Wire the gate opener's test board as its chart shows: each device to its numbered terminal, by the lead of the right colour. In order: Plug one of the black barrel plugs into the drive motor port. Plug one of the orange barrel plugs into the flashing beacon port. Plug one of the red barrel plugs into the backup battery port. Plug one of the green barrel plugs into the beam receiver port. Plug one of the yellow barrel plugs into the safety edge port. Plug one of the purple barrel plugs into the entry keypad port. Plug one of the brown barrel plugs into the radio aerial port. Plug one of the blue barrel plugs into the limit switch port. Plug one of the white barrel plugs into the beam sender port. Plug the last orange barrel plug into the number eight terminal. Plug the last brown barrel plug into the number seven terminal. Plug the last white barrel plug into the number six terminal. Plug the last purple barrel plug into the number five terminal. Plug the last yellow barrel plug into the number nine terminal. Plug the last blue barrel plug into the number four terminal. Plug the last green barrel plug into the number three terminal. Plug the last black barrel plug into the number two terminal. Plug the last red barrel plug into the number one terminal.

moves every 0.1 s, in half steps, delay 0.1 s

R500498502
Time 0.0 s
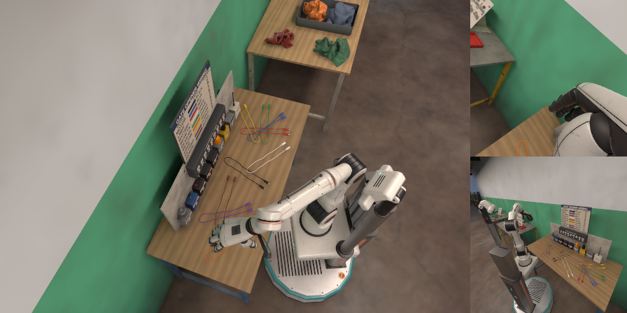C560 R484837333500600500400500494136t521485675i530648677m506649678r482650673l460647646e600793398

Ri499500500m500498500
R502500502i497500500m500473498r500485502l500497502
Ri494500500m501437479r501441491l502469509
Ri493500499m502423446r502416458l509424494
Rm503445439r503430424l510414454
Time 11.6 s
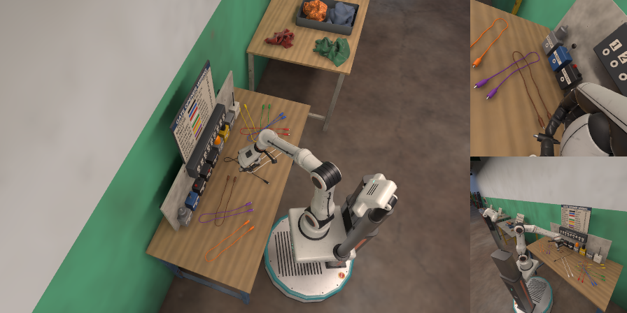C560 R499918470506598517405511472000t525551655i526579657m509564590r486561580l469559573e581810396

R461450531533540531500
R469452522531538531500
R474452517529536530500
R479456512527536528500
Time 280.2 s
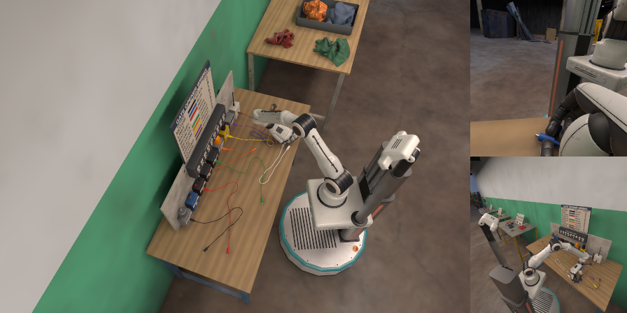C560 R570956547544586526568487428000t525550654i526579656m509562601r486557589l470556581e570846488

Ri501492496m500500496r500501496
Ri501491496m500500496r500501496l500501497
R502496498t501510496i502490495m500500496r500501496l500501497
R502476498502500502500t501511496i502489495m500500496r499501496l500501497
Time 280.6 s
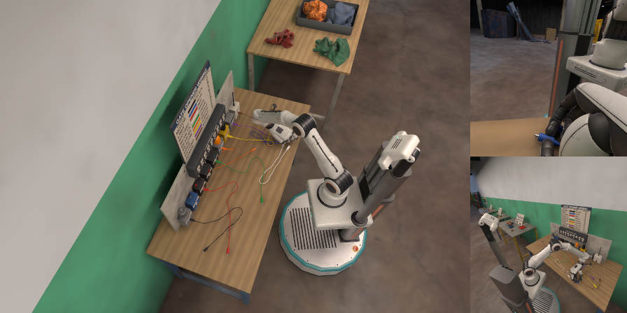C560 R570956547544586526568487428000t525550654i526578657m509562595r486558585l470557577e570846488

R506448499507502505500t501510496i502490495m500500496r499501496l500501497
R521414508512506511500t501507498i501493497m500501496
R540394522516512513500t501506498i501495497r500502498l500501498
R573404545514518513500t501507497i501493496m500502498
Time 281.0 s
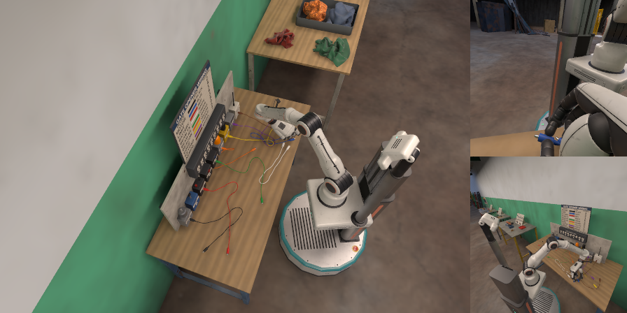C560 R572942548539587531567496426000t524550655i527578657m509562590r486559580l469559573e575837484

R600420563514524511500t501508497i501492496r500502499
R608420571515522509500t501509496i501491495
R600406569516514509500t501510495i501490494
R582384561518504510500t502511495i502489494
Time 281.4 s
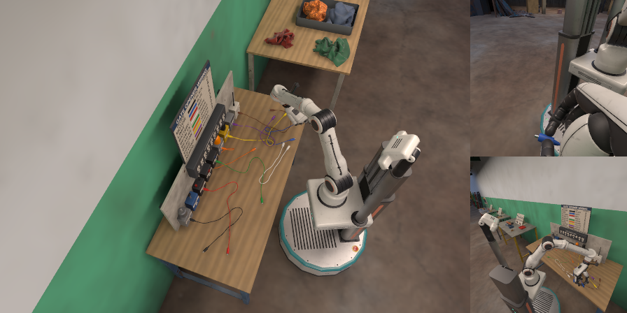C560 R593923562536587534554510417000t524551655i526578657m509564589r486561579l469559572e590828481

R565366554520496510500
R552360545521488508500
R543358539522482504500i502488493
R520354522520474500500
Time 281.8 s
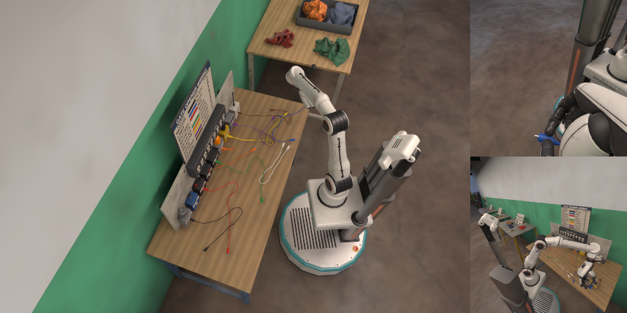C560 R606894575526584548557527423000t524551655i527578657m509564589r486561579l469559572e602820473

R497352505519468498500
R477348491519462496500
R467352483517458495500
R462352478516458491500
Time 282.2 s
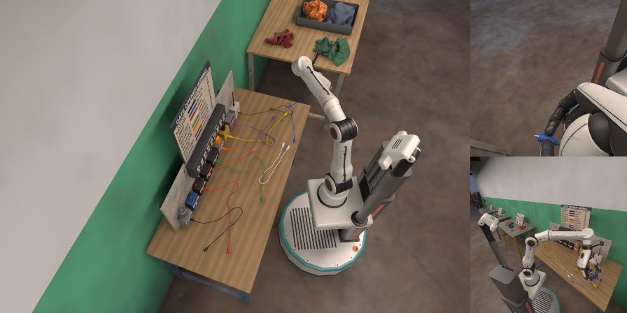C560 R604861576511576564575536445000t524551655i527578657m509564589r486561579l469559572e607813458

R462356478516460491500
R459356480518460489500
R460356478518460489500
R452356476519460487500
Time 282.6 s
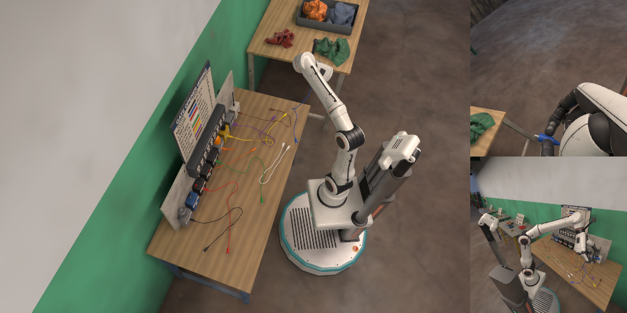C560 R595828572494567574591535475000t524551655i527578657m509564589r486561579l469559572e612810445

R444360474521460488500
R432364472521460488500
R427368469522462490500
R423372468522464492500
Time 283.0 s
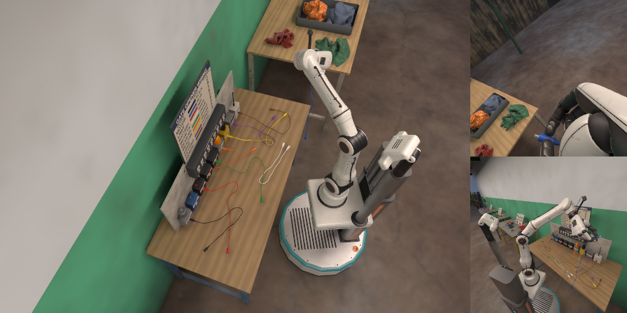C560 R581797566478558578596527507000t524551655i527578657m509564589r486561579l469559572e613809440

R418374463522464492500
R412400441520462492500
R406430418516458493500
R405462393510456492500
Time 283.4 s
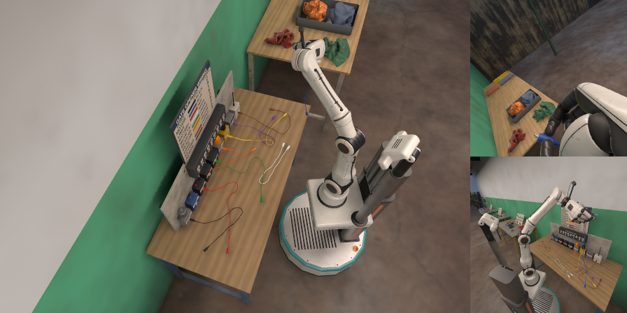C560 R562773555461550577592517536000t524551655i527578657m509564589r486561579l469559572e611810440

R408490380504456493500
R411504376501454496500
R413508376500454500500
R413508372500454500500
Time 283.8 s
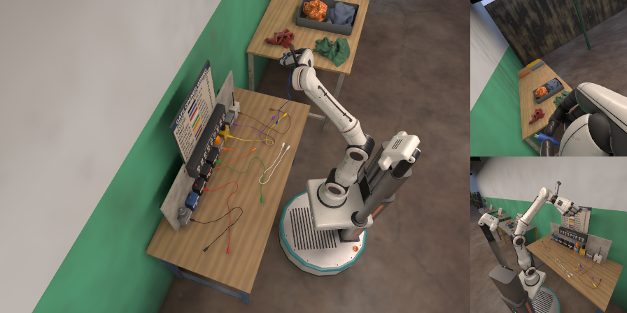C560 R542770529441550563577510563000t524551655i527578657m509564589r486561579l469559572e621809432

R416508371498454500500
R419510365496454501500
R422508362496452501500
R426508361498452500500
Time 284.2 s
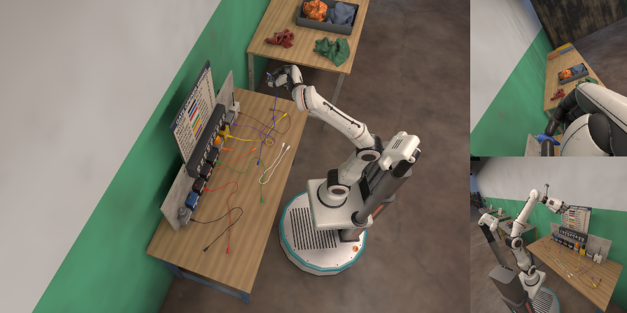C560 R523771499425551542553510584000t524551655i527578657m509564589r486561579l469559572e629810432

R432506362498454500500
R436504361498456500500
R442504360498456502500
R450504355496456501500
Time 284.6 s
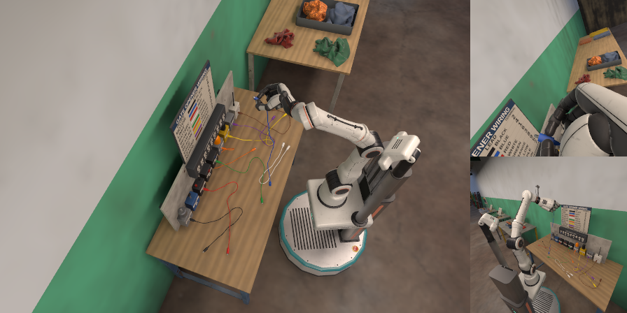C560 R508772467416551518526509596000t524551655i527578657m509564589r486561579l469559572e631810436

R456502352498458500500
R461502349498460500500
R465504348498460500500
R464506346498462500500
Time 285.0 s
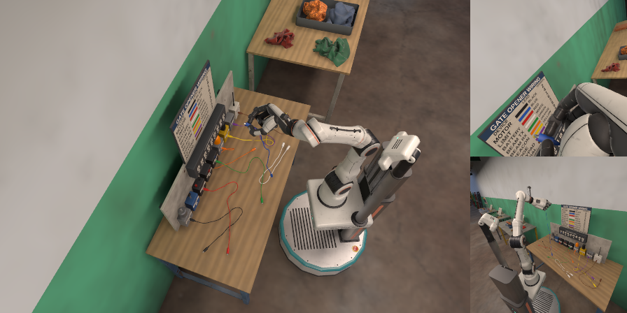C560 R499772434415552494498509600000t524551655i527578657m509564589r486561579l469559572e626810438

R460514351498466498500
R461550378504474491500
R468588404511480484500
R482608445514488480500
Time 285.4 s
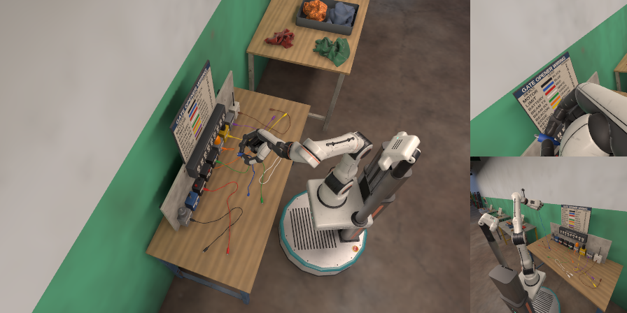C560 R492779404421557479479507597000t524551655i527578657m509564589r486561579l469559572e618809434

R494608480514494480500
R500586498509498484500
R502558502507498487500
R502528502
